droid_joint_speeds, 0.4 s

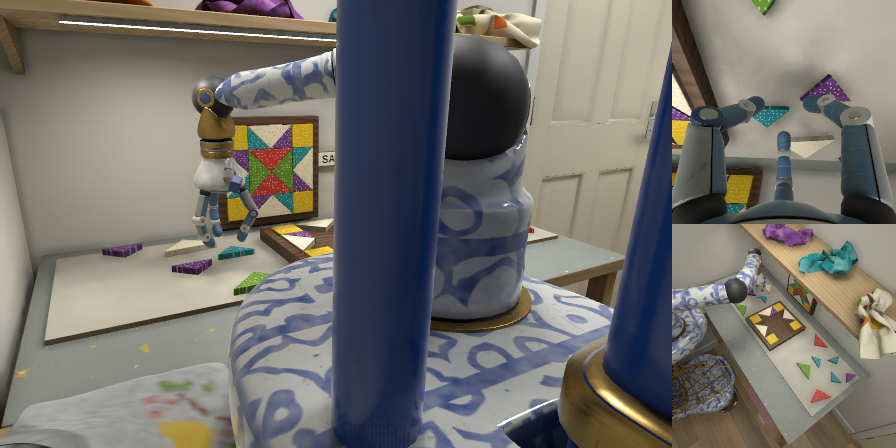R joints 34 81 79 88 -81 80 -10, 581 76 66, 1 -1 -100, 45 89 0, 51, tips 0 -33 146, 29 17 147, -29 16 146. Torso joints 545. Base. Camera -238 275 339, 84 -45 -29, -47 -88 2

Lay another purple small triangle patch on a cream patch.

[-0.24, -0.01, -0.03, 0.04, 0.01, -0.04, 0.25, 0.65, 0.000, 0.000, 0.000, 0.000, 0.000, 0.000, 0.000, 0.000, 0.000, -0.001, 0.000, 0.000, 0.000]
